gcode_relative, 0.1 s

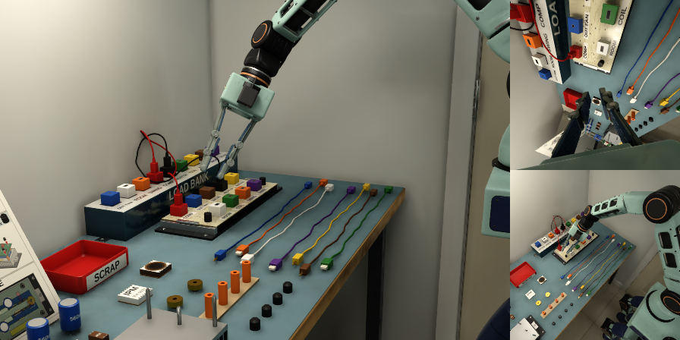R 618 75 147, 24 49 -84, -82 -36 -45, 23. Base. Camera 20 1166 479, 41 -87 -27, -91 -42 -1

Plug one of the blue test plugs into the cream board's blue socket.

G91 G1 X-10.2 Y6.7 Z-11.8 A2.6 B4.5 C-2.6 S23.0
